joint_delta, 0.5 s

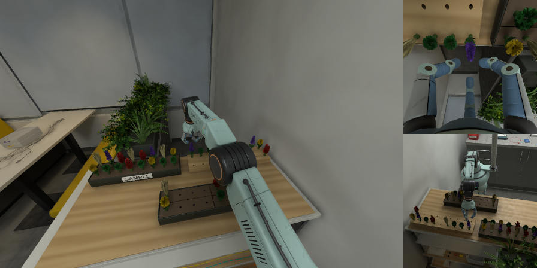R joints -11 51 30 -5 75 -48, 720 124 200, 29 -1 -96, 48 87 14, 41, tips 0 -29 146, 25 14 146, -25 14 146. Torso joints 270. Base. Camera 62 193 660, 82 -16 -54, -19 -98 0

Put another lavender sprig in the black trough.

R500500515500475504500t500500500i500500500m500500500 B500500500
